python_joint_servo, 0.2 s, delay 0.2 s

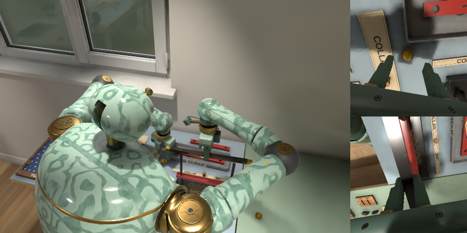R joints 102 23 -91 105 135 -116 8, 427 -70 254, -6 -7 -100, 92 38 -8, 17. L joints 98 35 -122 103 101 -69 92, 454 181 65, 0 0 -100, 5 -100 0, 53. Torso joints 303. Base. Camera -201 -424 1032, 60 49 -64, 62 -78 -1
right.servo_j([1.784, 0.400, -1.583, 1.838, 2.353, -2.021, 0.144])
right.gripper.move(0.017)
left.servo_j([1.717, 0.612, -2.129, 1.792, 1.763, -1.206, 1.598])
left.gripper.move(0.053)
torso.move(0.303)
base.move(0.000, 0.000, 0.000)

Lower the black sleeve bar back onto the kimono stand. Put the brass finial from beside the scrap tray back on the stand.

right.servo_j([1.731, 0.448, -1.549, 1.909, 2.241, -1.964, 0.138])
right.gripper.move(0.000)
